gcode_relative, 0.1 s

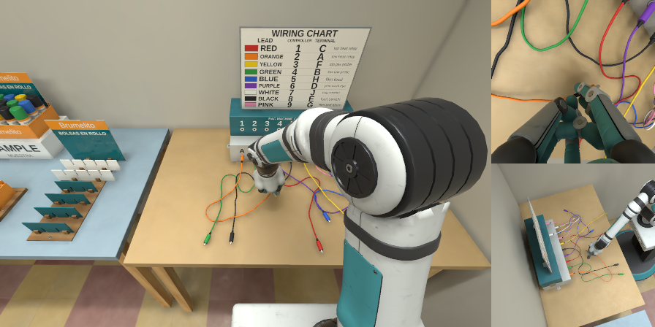R 538 95 904, 22 -17 -96, -36 -93 8, 20, tips 0 24 108, 17 -7 152, 10 16 152, 5 -10 125, 23 9 79. Base. Head 0 45. Camera 23 188 1557, 71 0 -71, 0 -100 0

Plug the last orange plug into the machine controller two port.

G91 G1 X8.9 Y6.6 Z7.1 A0.2 B0.2 C3.5 S24.3
